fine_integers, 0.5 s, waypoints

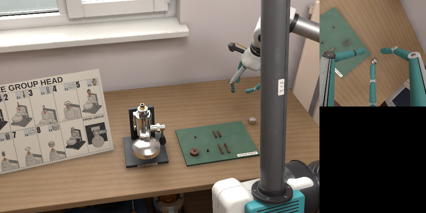R 592 -186 195, 37 2 -93, 31 -94 11, 44, tips 0 -28 200, 25 14 200, -26 15 199. Base. Camera -351 365 928, 76 -20 -61, -27 -96 -2
59213,-18590,19545,29974,5144,5861,4450,0,-2769,19971,2480,1426,19963,-2567,1486,19947,0,0,0

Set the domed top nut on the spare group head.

59680,-26806,6257,30571,7133,40,3855,0,-2633,19931,2268,1340,19932,-2219,1248,19920,-6,8,0
